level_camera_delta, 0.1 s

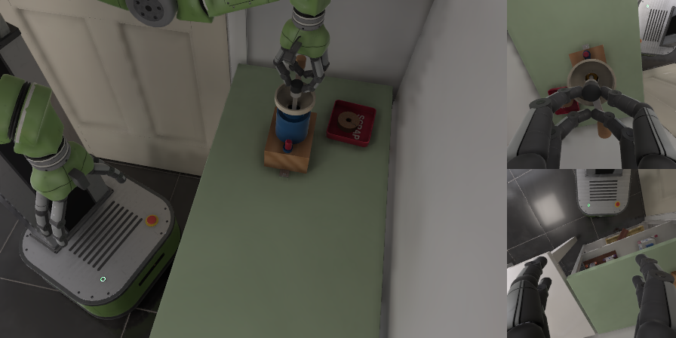R -302 682 365, 0 100 0, 53 0 85, 126, tips 18 -74 147, 18 74 147, -18 74 147, -18 -74 147. L 98 685 669, 0 100 0, -88 0 47, 21, tips 19 18 146, 18 -19 146, -18 -7 142, -18 7 143. Base. Camera 918, 0 84 54, 100 0 0

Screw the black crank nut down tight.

R500500500500500500500 L507500493500560500485t500489496i500514495m500503499r500498499
